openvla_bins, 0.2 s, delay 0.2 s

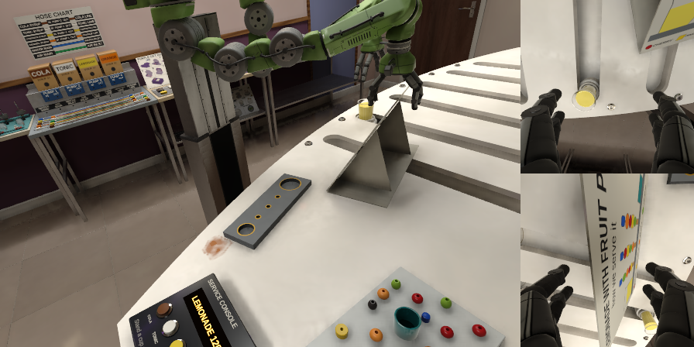R 412 -222 910, 18 79 58, -81 -21 55, 110, tips 18 -62 147, 18 64 147, -18 63 147, -18 -62 147. L 466 -420 1245, 14 84 52, -79 41 -45, 126, tips 18 74 147, 18 -74 147, -18 -74 147, -18 74 147. Base. Camera 595, -14 -84 -52

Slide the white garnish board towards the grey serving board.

127 115 116 126 127 126 255 128 126 127 128 128 128 128 128 128 128 128 128 128 128 128 128 128 128 255 128 128 128 128 128 128 128 128 128 128 128 128 128 128 128
